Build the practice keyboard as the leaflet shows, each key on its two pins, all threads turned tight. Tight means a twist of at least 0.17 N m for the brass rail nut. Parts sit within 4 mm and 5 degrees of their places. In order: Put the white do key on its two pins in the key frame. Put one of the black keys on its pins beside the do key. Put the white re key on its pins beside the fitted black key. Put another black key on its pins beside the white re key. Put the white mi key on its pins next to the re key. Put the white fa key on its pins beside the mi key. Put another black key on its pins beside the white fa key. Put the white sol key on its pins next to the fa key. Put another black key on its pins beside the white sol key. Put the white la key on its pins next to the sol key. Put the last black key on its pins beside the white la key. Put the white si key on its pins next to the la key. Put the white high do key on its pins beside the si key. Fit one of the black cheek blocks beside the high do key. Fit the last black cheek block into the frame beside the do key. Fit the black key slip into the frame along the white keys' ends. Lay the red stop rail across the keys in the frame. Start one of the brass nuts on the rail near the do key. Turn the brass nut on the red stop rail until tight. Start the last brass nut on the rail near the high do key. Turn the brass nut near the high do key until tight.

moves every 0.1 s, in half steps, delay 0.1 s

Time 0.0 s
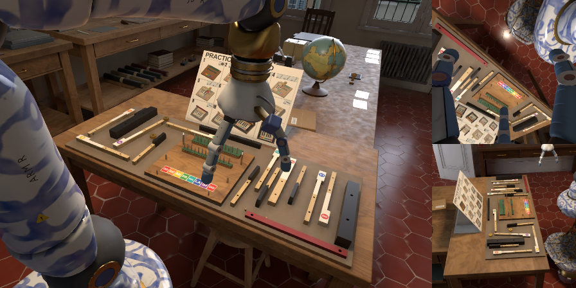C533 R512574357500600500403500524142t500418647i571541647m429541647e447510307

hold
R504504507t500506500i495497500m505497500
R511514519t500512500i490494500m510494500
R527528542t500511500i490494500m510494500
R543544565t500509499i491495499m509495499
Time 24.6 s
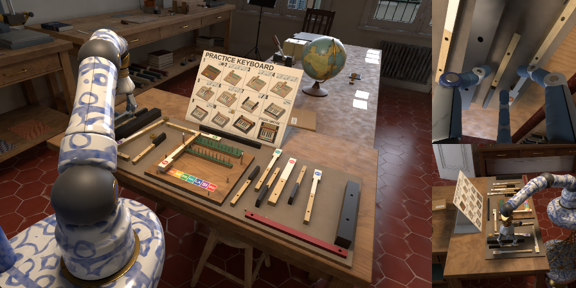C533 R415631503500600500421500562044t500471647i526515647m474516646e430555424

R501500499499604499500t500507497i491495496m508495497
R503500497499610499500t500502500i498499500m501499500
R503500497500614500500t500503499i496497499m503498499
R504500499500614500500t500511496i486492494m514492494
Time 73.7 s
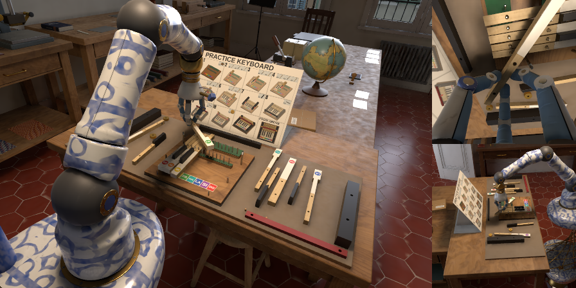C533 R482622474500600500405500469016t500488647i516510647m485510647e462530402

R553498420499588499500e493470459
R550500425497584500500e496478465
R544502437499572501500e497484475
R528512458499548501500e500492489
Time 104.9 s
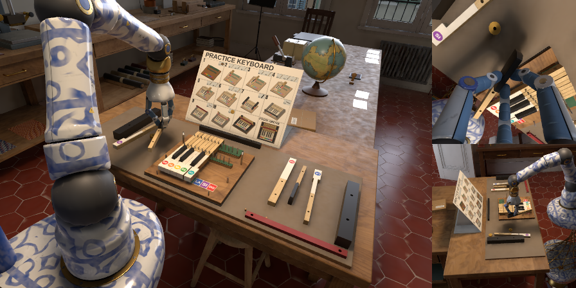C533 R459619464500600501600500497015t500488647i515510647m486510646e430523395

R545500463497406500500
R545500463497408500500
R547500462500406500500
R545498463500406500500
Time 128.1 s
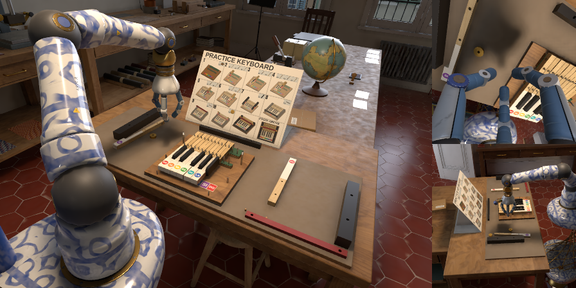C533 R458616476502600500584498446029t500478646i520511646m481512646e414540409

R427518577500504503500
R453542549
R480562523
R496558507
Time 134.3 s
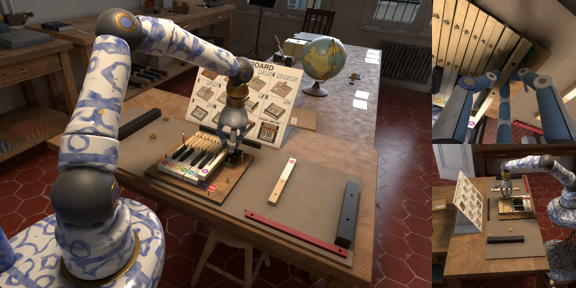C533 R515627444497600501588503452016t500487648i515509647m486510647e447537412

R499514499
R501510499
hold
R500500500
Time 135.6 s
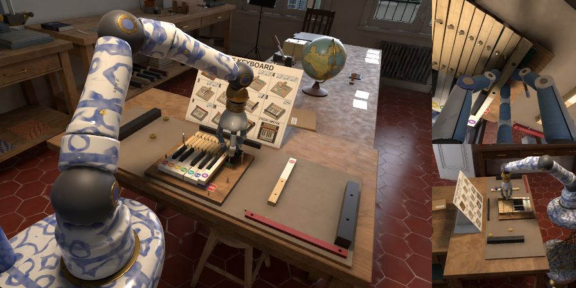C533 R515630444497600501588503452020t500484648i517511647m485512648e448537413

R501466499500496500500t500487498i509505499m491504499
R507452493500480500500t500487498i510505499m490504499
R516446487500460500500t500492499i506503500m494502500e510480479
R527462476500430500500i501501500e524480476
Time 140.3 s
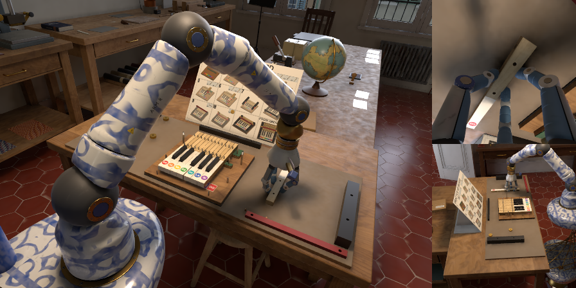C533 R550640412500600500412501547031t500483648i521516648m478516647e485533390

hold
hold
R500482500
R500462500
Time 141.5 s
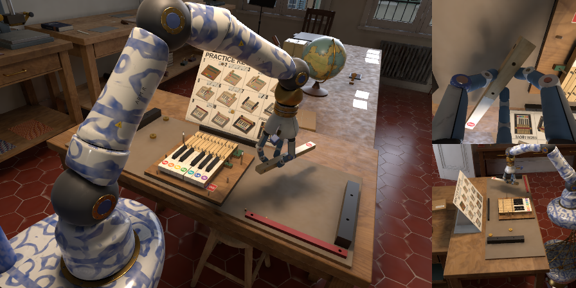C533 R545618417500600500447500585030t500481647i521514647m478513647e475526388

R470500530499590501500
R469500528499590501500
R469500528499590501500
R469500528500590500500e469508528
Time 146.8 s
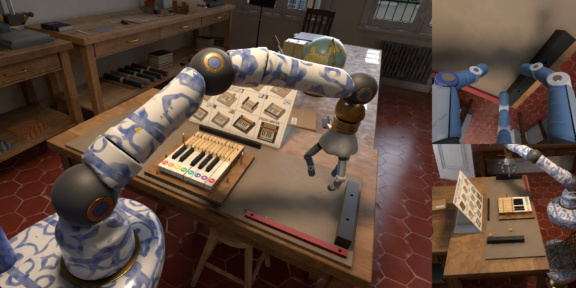C533 R580619399499600500589500454057t500463647i531518647m469518647e497550397

R585520441
R561538456
R531542480501502499500
R511536494
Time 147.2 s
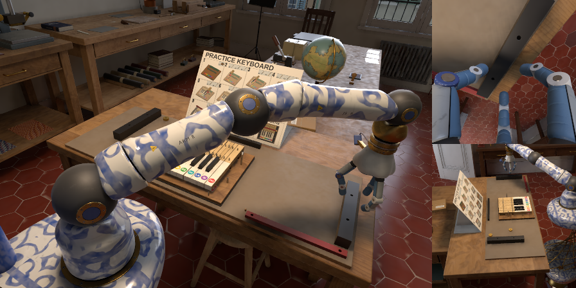C533 R596624387499600499589500454057t500463647i531518647m469518647e515564382

R501522501
hold
hold
hold
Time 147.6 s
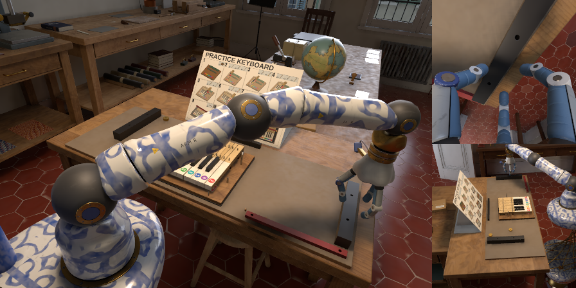C533 R597628387500600500588500453057t500463647i531518647m469518647e516567382

R497516503
R494532506
R496536504
R500532503
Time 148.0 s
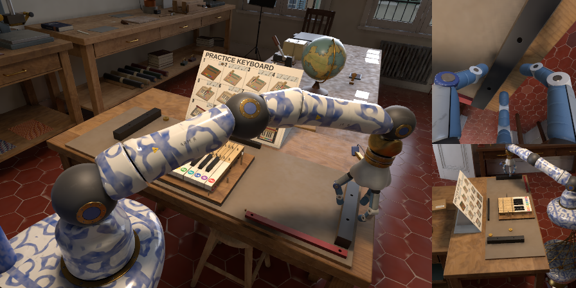C533 R596633388500600500588500453057t500463647i531518647m469518647e515567383

R500520500
hold
hold
hold
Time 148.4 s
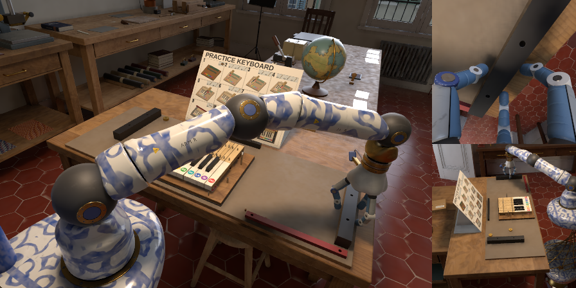C533 R596636388500600500588500453057t500463647i531518647m469518647e515568384

Rt500511500i496498500m504498500
Rt500515500
Rt500514500i497498500
Rt500516498i498498500
Rt500518496i498496499m503497499
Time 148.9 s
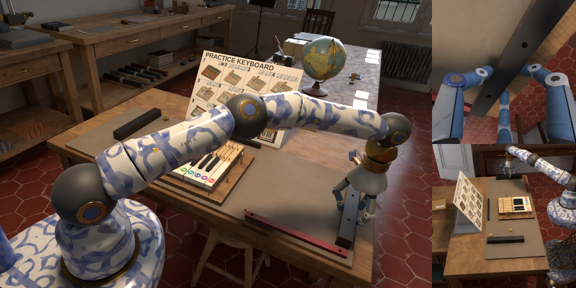C533 R596636388500600500588500453048t500473648i529518647m471518647e515568384

Rt500520494i497493499m503494499
Rt500522491i496489498m504489498
Rt500523488i495485497m504484497
Rt500522488i493482496m506482496
Rt500521488i491480494m508481495
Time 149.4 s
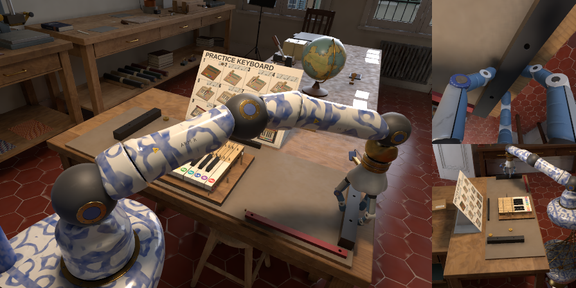C533 R596636388500600500588500453046t500477648i529520647m472521647e515568384

hold
hold
R499484501
R500464500
R500436500
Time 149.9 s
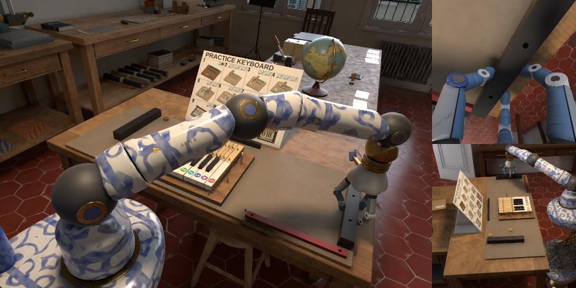C533 R596635388500600500588500453045t500475648i529518647m472519647e515568384

R497414500
R483412508
R463424517
R429454536e426428562
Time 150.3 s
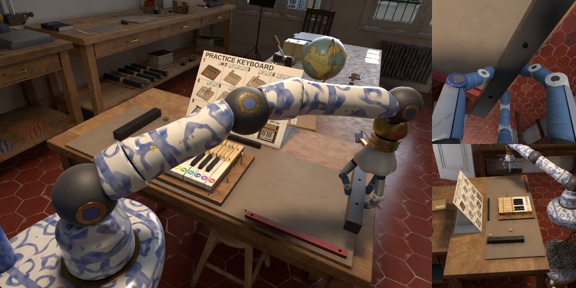C533 R595619388500600500588500453045t500475648i529518647m472518647e514562382

R399482549e395422584
R384496556
R381498553
R380500555
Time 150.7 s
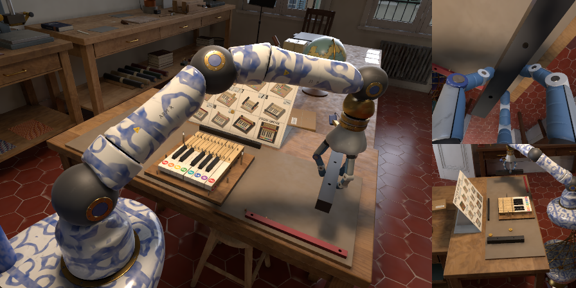C533 R576613398501600501588500453045t500475648i529518647m472518647e495546396

R382500555
R382500555e397460524
R382498555
R382498557
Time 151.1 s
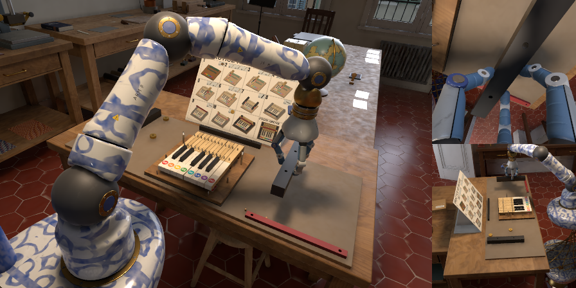C533 R551614409501600501588500453045t500475648i529518647m472518647e471534402

R385498555
R391500549
R405504543e429486494
R439512529499500501500
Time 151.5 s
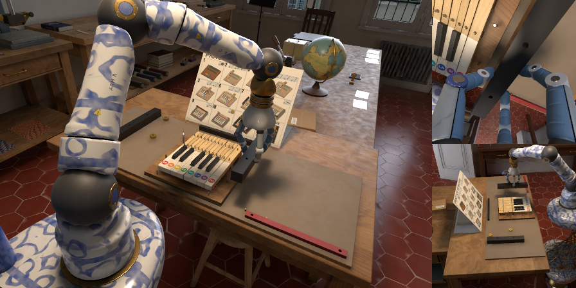C533 R527614421501600501588500453045t500475648i529518647m472518647e451527401

R472518514
R492514503
hold
hold
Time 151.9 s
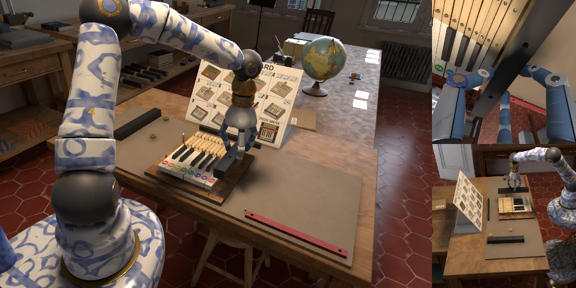C533 R519616424500600500588500453045t500475648i529518647m472518647e445527401

hold
R501504501
R501510501499502501500
R503510500
R501508499
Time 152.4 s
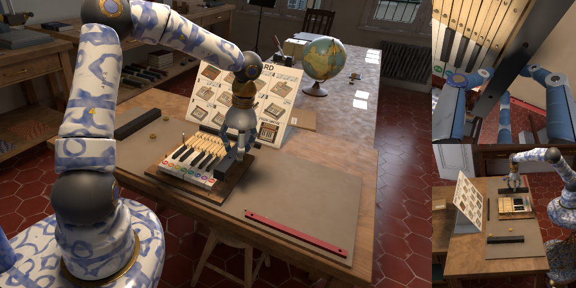C533 R519618425500600500588500453045t500475648i529518647m472518647e446528402

R500508500
R500510500
R500514500
R499516499
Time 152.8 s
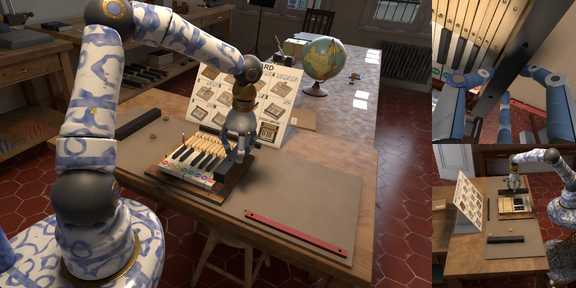C533 R519620425500600499588500452045t500475648i529518647m472518647e446528403

R499516499
R500512500
R500506500
hold
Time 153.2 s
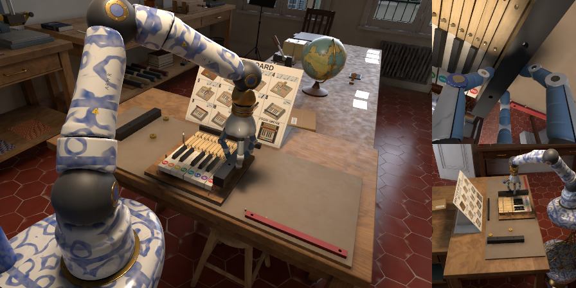C533 R519624425499600499588500452045t500475648i529518647m472518647e447529404

hold
hold
R500512500
R500526500
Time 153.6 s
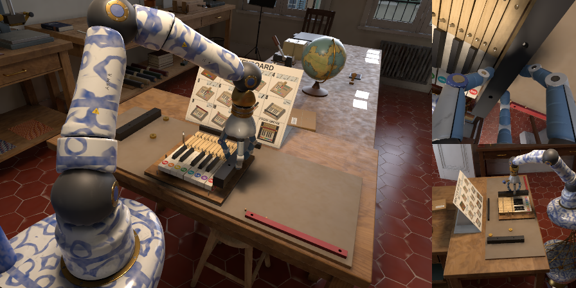C533 R519624425500600500588500452045t500475648i529518647m472518647e447529404

R500528500
R500524500
R499514499
hold
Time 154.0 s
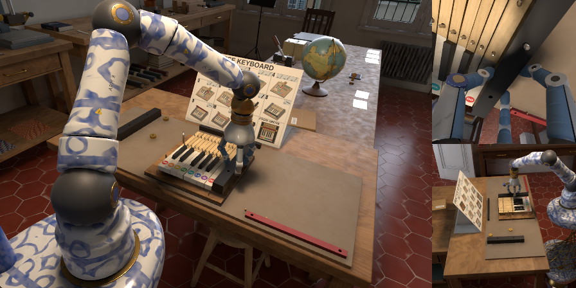C533 R519630425499600499588500452045t500475647i529518647m472518647e448531406

hold
hold
R500500500t500517493i499499500m500498500
R500502500t500506498m500499500
Rt500499500i500499500m500499500
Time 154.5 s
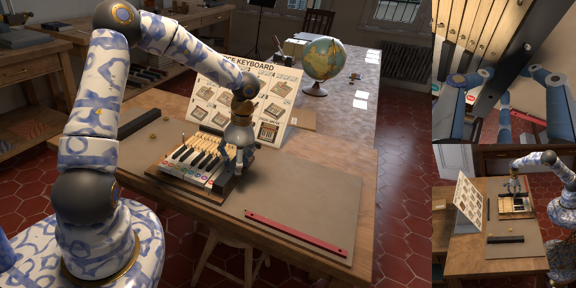C533 R519630425499600500588500452046t500475647i529518647m472519647e448531406

R503498500t500497501i501498500m499498500
Rt500497500i502498499m498498499
R500496500t500497500i503500500m497500500
R499484499t500493500i505502500m495502500
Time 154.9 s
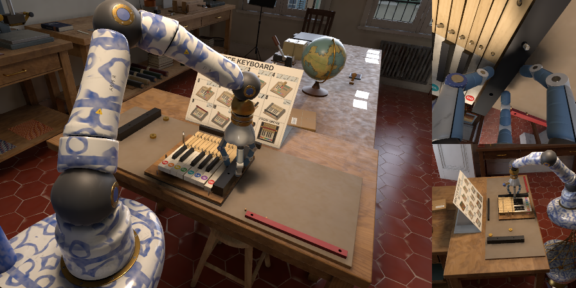C533 R519630425499600500588500452049t500473648i530519647m471520647e449531406

R499468501t500489499i505502500m495501500
R487452513t500492499i503500500m498499500
R469444528i500499500m501498500
R442462552t500499500i497498500m502498500e451494493
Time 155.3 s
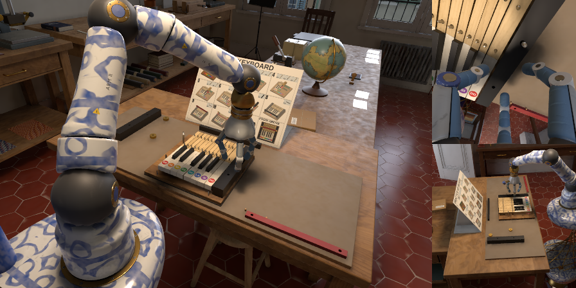C533 R518624426500600500588500452061t500464647i535521647m466521647e446529404

R420486573t500501500e441506505
R408500586
R406500587
R405500586
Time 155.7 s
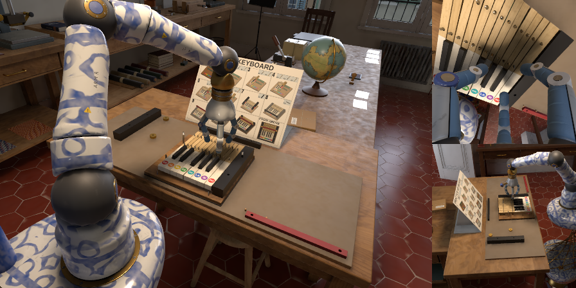C533 R503619440500600500588500452058t500464647i532519647m468519647e435529404

R405500586
R408502586e455526517
R408500586e456532521
R406500587
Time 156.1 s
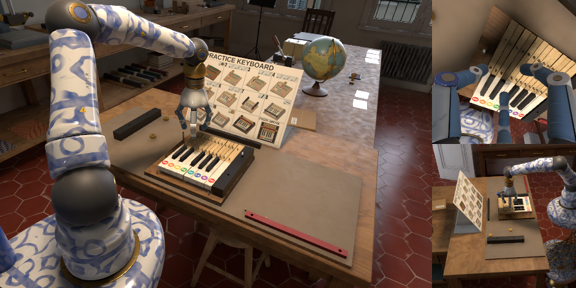C533 R483619458500600499588500452057t500464647i532519647m468519647e425533406

R408500586
R408500586
R409504582
R429522565
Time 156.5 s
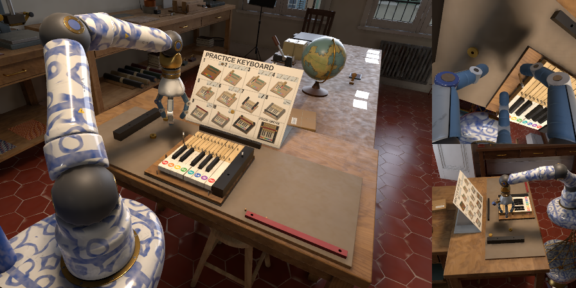C533 R462619477500600499588500452057t500464647i532519647m468519647e418541411

R450540546503502500500
R476544524e487532518
R494536508
R503520500
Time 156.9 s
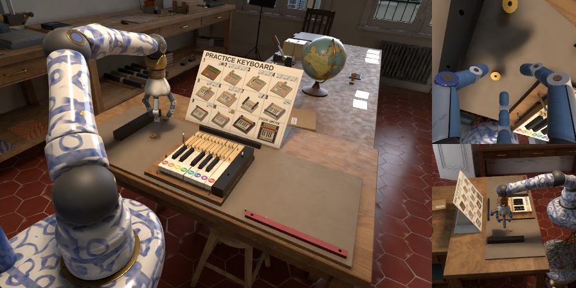C533 R450626488500600499587499452057t500464647i532519647m468519647e415549416

hold
R501500499
hold
B500501500
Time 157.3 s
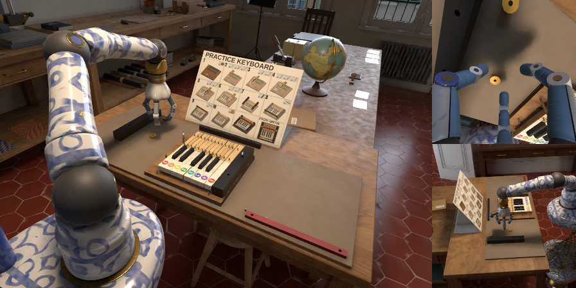C533 R451628488500600500587500452057t500464647i532519647m468519647e414550416

B500507500
B499517500
B499527501
B499534501
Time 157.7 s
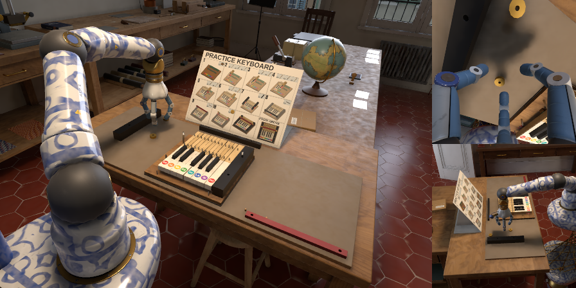C533 R446628490500600500587500452057t500464647i532519647m468519647e411550418

B498536501
B498535500
B499528500
B500519500
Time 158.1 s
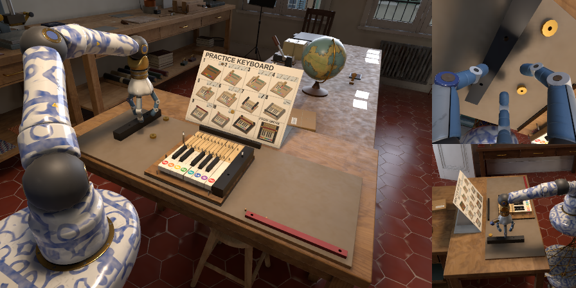C533 R432628496500600500588500452057t500464647i532519647m468519647e398550424

hold
hold
hold
hold
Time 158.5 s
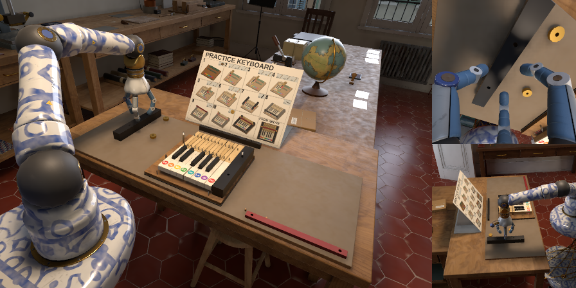C533 R430628498500600500588500452057t500464647i532519647m468519647e394550426

hold
hold
R501516499
R503532500
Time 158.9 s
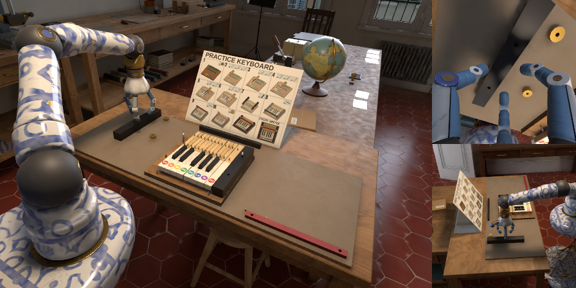C533 R430628498500600500588500452057t500464647i532519647m468519647e394550426

R501536501
R500532500
R500520500
hold
